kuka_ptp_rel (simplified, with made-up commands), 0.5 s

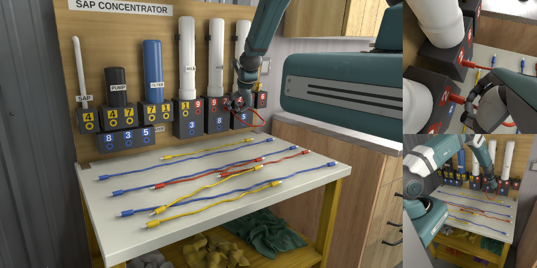R joints 16 64 79 14 96, 714 -153 147, 52 47 -71, -7 -80 -59, 0, tips 17 37 106, 19 53 108, 6 45 63. Torso joints 877. Camera -136 478 404, 82 -48 -32, -51 -86 1

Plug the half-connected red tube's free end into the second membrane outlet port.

PTP_REL {A1 1.07, A2 -3.05, A3 3.68, A4 -1.11, A5 -1.03}
GRIP(8.4)
SET_thumb({thumb_x -1.2, thumb_y -15.9, thumb_z 6.4})
SET_index({index_x -2.9, index_y 20.3, index_z 5.7})
SET_middle({middle_x 0.0, middle_y -1.3, middle_z 11.0})
